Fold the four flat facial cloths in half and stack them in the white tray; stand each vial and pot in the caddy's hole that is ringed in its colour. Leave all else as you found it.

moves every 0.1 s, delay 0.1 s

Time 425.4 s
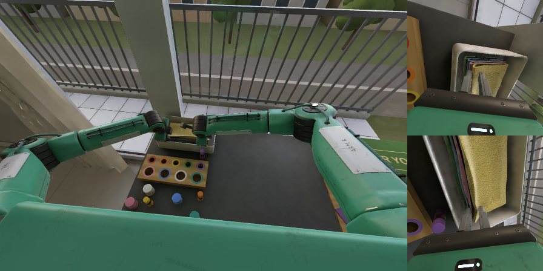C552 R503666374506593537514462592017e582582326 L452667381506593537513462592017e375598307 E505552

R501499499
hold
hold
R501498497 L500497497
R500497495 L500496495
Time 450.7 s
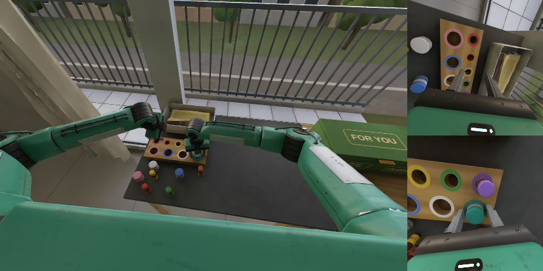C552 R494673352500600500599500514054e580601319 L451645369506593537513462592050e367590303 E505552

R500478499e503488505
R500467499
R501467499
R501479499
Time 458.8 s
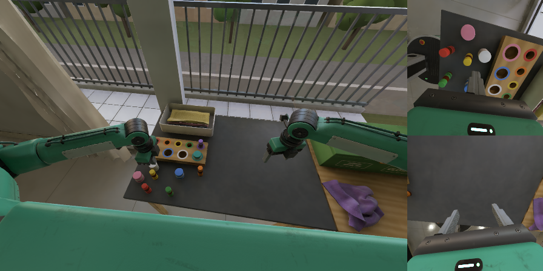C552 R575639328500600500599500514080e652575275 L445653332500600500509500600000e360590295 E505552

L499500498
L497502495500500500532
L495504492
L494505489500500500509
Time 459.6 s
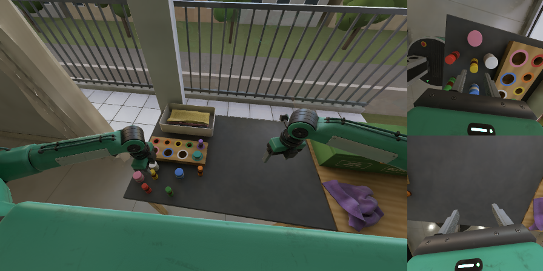C552 R575639328500600500599500514080e652575275 L442657327500600500509500600042e357589291 E505552

L499509497
L500507499
hold
hold
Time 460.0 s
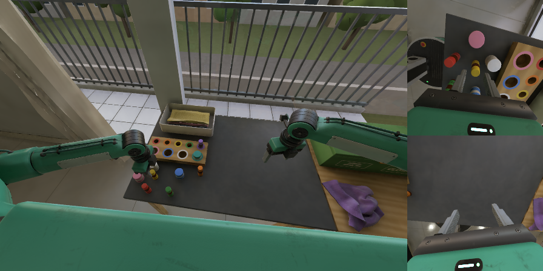C552 R575639328500600500599500514080e652575275 L441661326500600500509500600042e357590290 E505552

L500500499
L499505499
L499510499
L499513499
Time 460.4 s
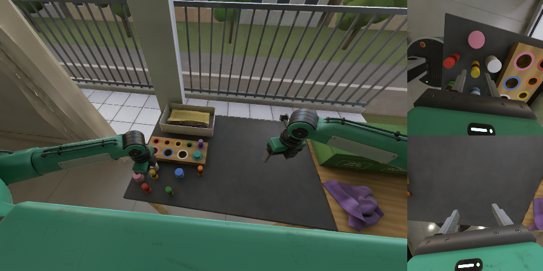C552 R575639328500600500599500514080e652575275 L441662326500600500509500600042e357591290 E505552

L500514499
L500511499
L500508499
L500504499
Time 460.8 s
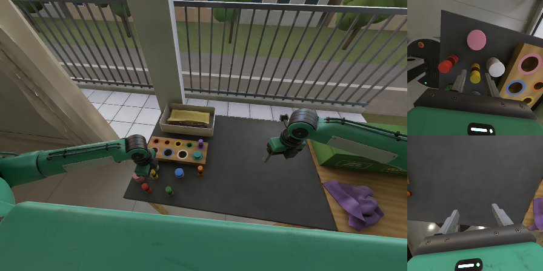C552 R575639328500600500599500514080e652575275 L441668326500600500509500600042e358593289 E505552

L500501499
hold
L499499499501500500491
hold
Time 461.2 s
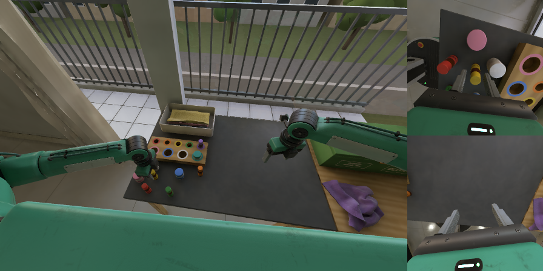C552 R575639328500600500599500514080e652575275 L441669326500600500509500600042e358594289 E505552

L500499499500500500491
hold
L500499500500500500491
hold
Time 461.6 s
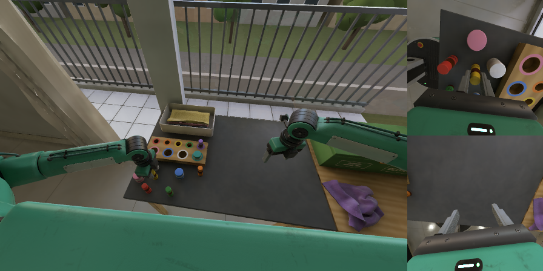C552 R575639328500600500599500514080e652575275 L441669326500600500509500600023e358593289 E505552

hold
hold
L500500499500500500491
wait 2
L500498499
L500497499
L500496499
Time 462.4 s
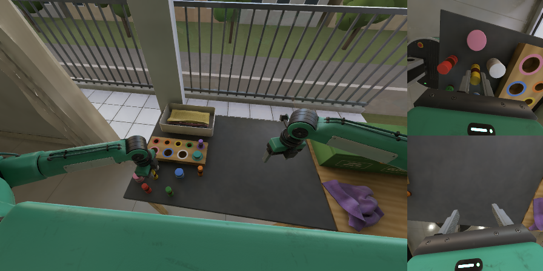C552 R575639328500600500599500514080e652575275 L441668326500600500509500600022e358593289 E505552

L500495499
L500494499
L500493499
L500495499
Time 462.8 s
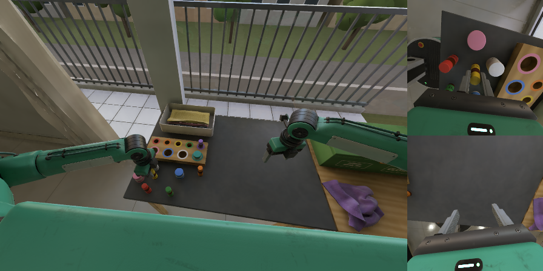C552 R575639328500600500599500514080e652575275 L441666326500600500509500600022e358593289 E505552

hold
hold
L500494499
L500489499
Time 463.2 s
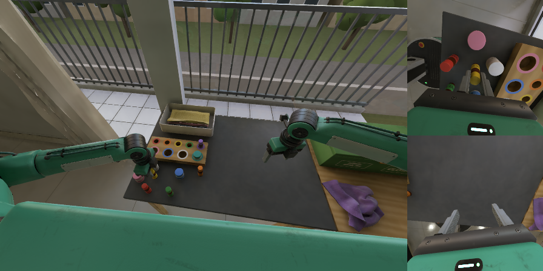C552 R575639328500600500599500514080e652575275 L441666326500600500509500600022e358592289 E505552

L500483499
L501479501
L503475506
L506476512
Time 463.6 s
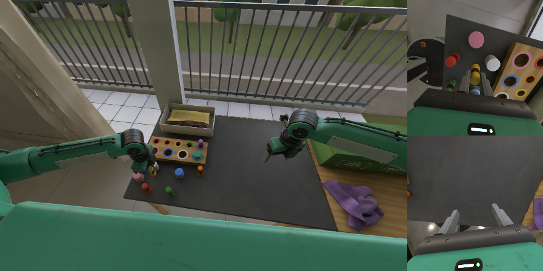C552 R575639328500600500599500514080e652575275 L441658326500600500509500600022e357590290 E505552

L511484520
L515495526
L516499529
L516499529e519505523
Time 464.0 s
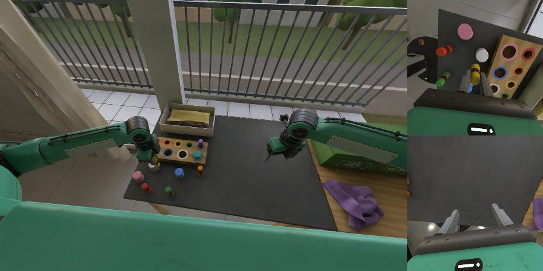C552 R575639328500600500599500514080e652575275 L446653336500600500509500600022e361591296 E505552

L516499529
L515499529
L515499529
L516499529
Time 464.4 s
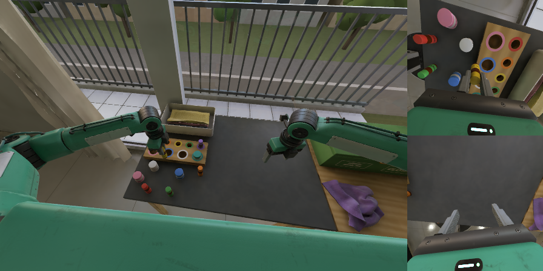C552 R575639327500600500599500514080e652575275 L453653349499600500509500600022e370593305 E505552

L516499529
L515499529
L515499529
L515500528
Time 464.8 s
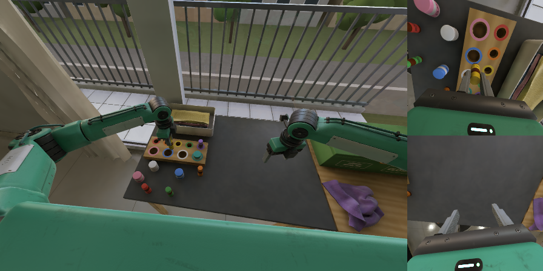C552 R575639327500600500599500514080e651575275 L460653362499600500509500600022e379595313 E505552

L513503524
L511507519
L506512511
L502514504
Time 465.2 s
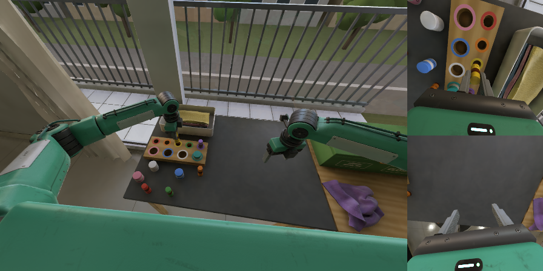C552 R575639327500600500599500514080e651575275 L465655372499600500509500600022e388596319 E505552

L500512500
L500508500
L499504500
L499501499
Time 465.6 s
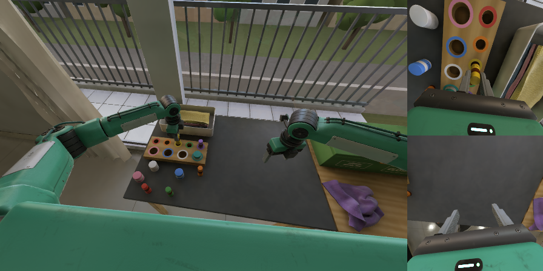C552 R575639327500600500599500514080e652575275 L466660373499600500509500600022e390599319 E505552

hold
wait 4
L499499499500500499500
hold
hold
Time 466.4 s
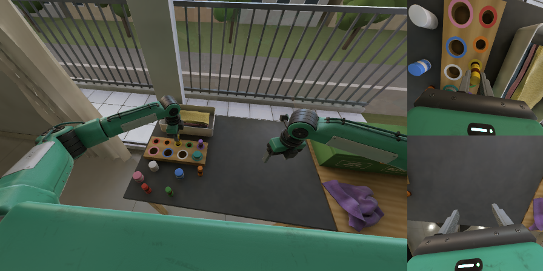C552 R575639327500600500599500514080e651575275 L466660373500600500509500600022e389599319 E505552

hold
L498500499
hold
L498500499
L499501499
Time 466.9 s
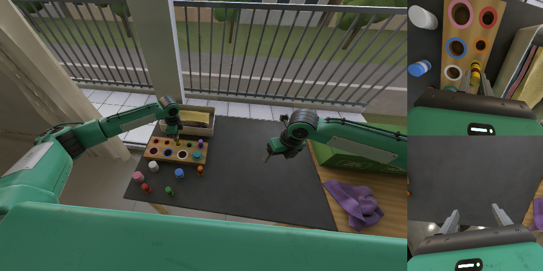C552 R575639327500600500599500514080e651575275 L465661373500600500509500600022e389599319 E505552

L500502499
L500502499
L500503499
L499504499
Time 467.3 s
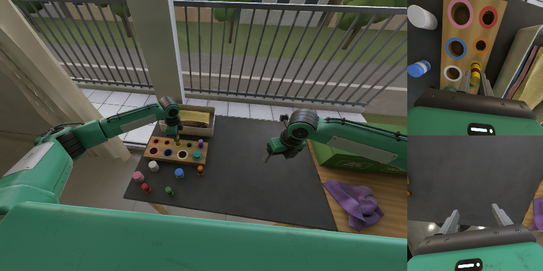C552 R575639327500600500599500514080e651575275 L465662373500600500509500600022e389599319 E505552

L499504499
L500504500
L500505500
L500505499
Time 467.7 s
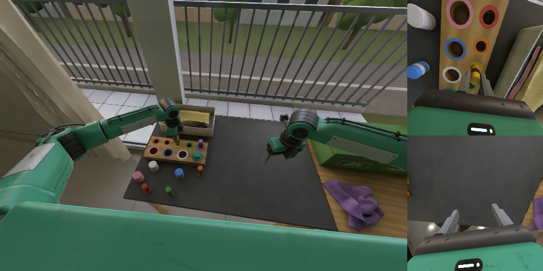C552 R575639327500600500599500514080e652575275 L465664373500600500509500600022e389600318 E505552

L500504499
L500504499
L499503499
L499502499
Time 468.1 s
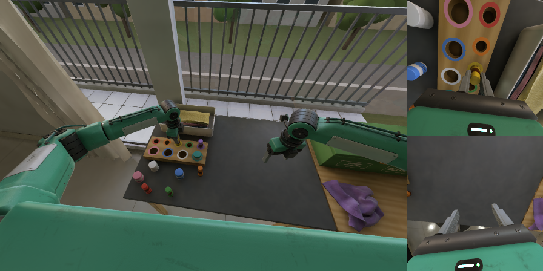C552 R575639327500600500599500514080e651575275 L465666373500600500509500600022e390601318 E505552

hold
hold
L499500499
L499500499500500500515
hold
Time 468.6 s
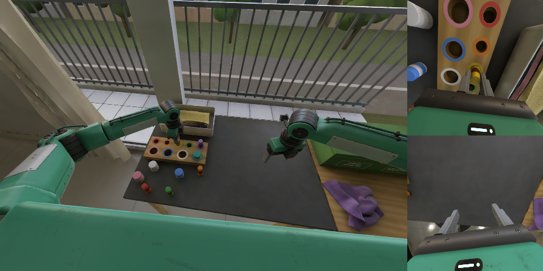C552 R575639327500600500599500514080e651575275 L465666373500600500509500600022e390601318 E505552

hold
hold
L500498499
L500495500
L500492500e501494504
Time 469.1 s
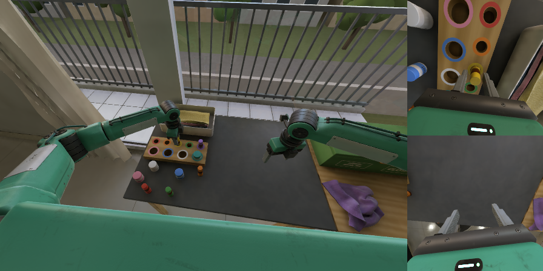C552 R575639327500600500599500514080e651575275 L465666373500600500509500600037e389601318 E505552

L500488499
L499485499
L499484499
L500483499
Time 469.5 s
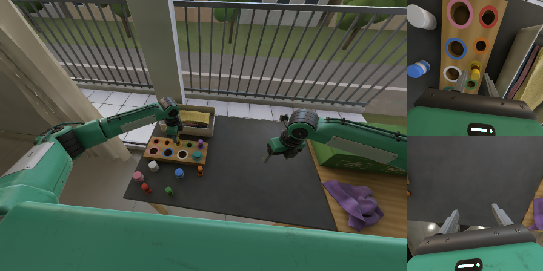C552 R575639327500600500599500514080e651575275 L465661373500600500509500600037e389599319 E505552

L500486499
L500490499
hold
hold
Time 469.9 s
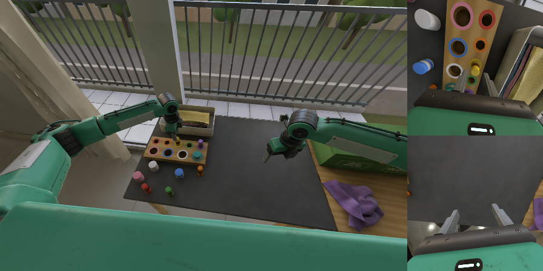C552 R575639327500600500599500514080e651575275 L465656373500600500509500600037e388597319 E505552

hold
hold
L497499494
L494499488
L491499482
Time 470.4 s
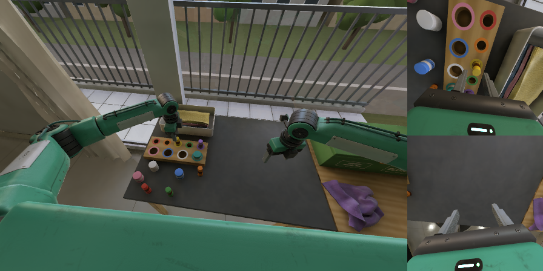C552 R575639327500600500599500514080e651575275 L464656371500600500509500600037e387597319 E505552

L489499478
L487499472
L485500466500500501500
L484500464
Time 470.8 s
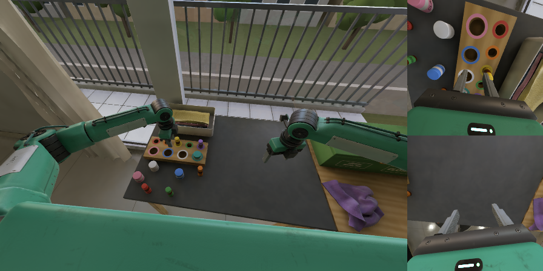C552 R575639327500600500599500514080e651575275 L459656361500600500509500600037e380597314 E505552

L483500464
L483500464
L484499464
L484499464
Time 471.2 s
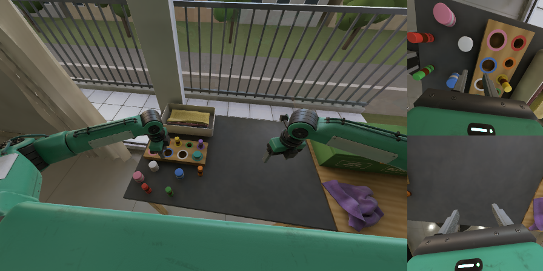C552 R575639327500600500599500514080e652575275 L452657345500600501509499600037e370596305 E505552

L483500464500500500505
L483500464e480489479
L484500464
L484499465
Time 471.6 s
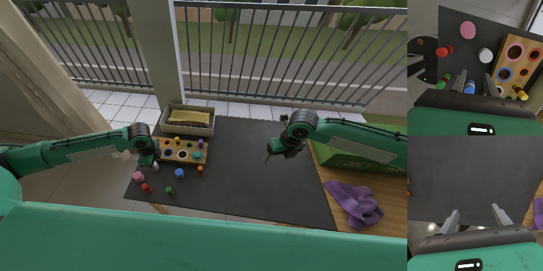C552 R575639328500600500599500514080e652575275 L445657330500600501509499600042e361592295 E505552

L485500464
L486500468
L487501472
L490503478
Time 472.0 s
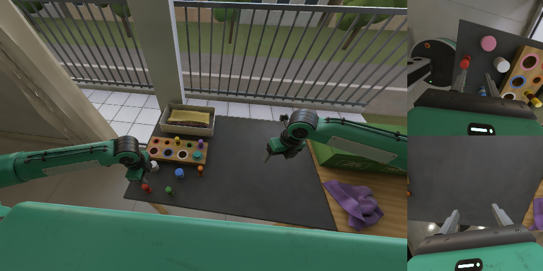C552 R575639328500600500599500514080e652575275 L439657316500600501509499600042e353587285 E505552

L493506483
L496508490
L498508495
L499505498
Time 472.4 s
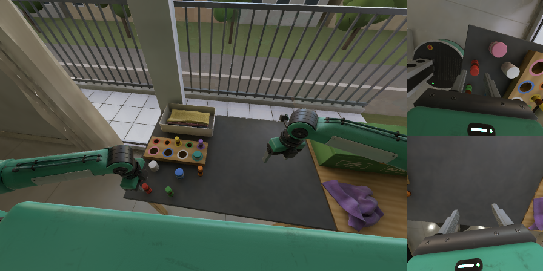C552 R575639328500600500599500514080e652575276 L436660310500600500509500600042e350586280 E505552

hold
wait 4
L501499499
hold
hold
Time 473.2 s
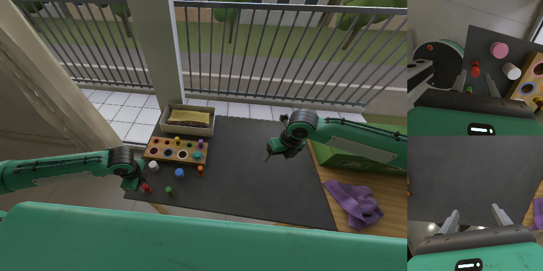C552 R575639328500600500599500514080e652575275 L436661310500600500509500600042e350586280 E505552

hold
L501505499
L502510499
L502513498
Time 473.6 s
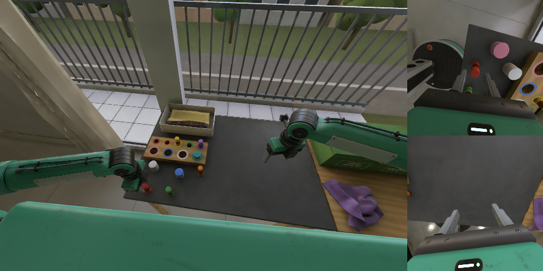C552 R575639328500600500599500514080e652575276 L437663310500600500509500600042e351586280 E505552

L501514498
L500512499
L500508499
L501504499
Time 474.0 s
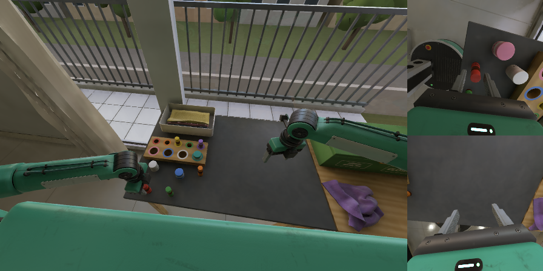C552 R575639328500600500599500514080e652575275 L437668310500600500509500600042e352589280 E505552

hold
hold
L500499499500500500491
hold
hold
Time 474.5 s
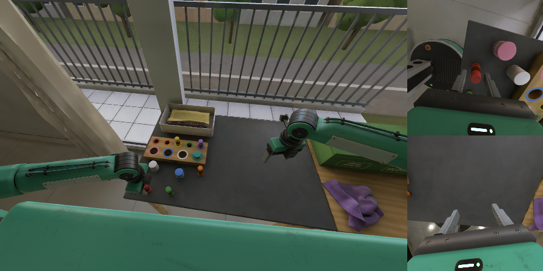C552 R575639328500600500599500514080e652575275 L437669309500600500509500600042e352590280 E505552

L500499500500500500491
hold
L500500499500500500491
hold
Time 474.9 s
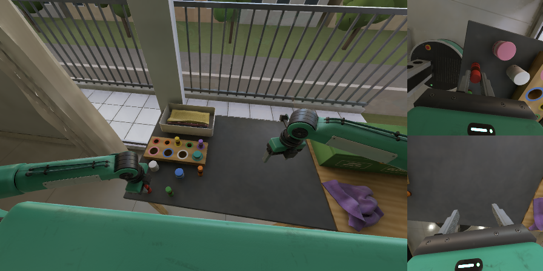C552 R575639328500600500599500514080e652575275 L437669310500600500509500600024e352590280 E505552

hold
hold
L500500499500500500491
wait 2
L500497499
L500494499
L500490499
